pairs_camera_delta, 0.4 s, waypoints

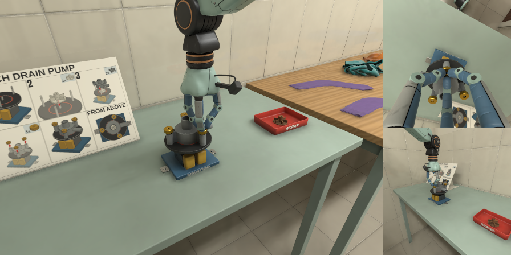R 26 -8 550, 5 86 51, -93 22 -28, 7, tips 0 -12 147, 10 4 146, -10 6 146. Camera 422, -5 -86 -51

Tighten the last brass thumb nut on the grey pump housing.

position x=+1 y=+7 z=+4 rotation rx=+3.0 ry=+48.5 rz=+28.4 grip=+3 thumb thumb_x=+0 thumb_y=+0 thumb_z=+0 index index_x=+1 index_y=+3 index_z=+2 middle middle_x=-1 middle_y=+1 middle_z=+1
